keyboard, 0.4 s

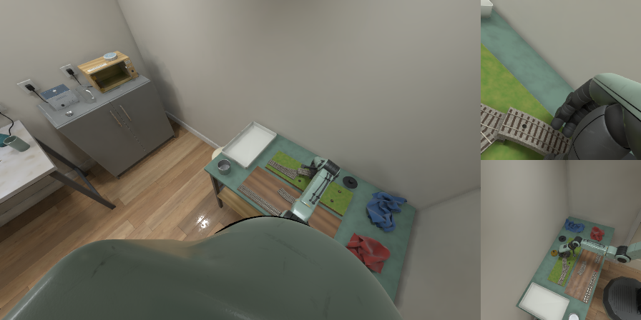R 417 874 512, -1 100 -1, 44 1 90, 33, tips 19 28 149, 31 80 150, 8 80 149, -13 51 68. Base. Camera 946, 0 82 57, 100 0 0

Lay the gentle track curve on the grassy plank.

> d15 f17 w3 x15
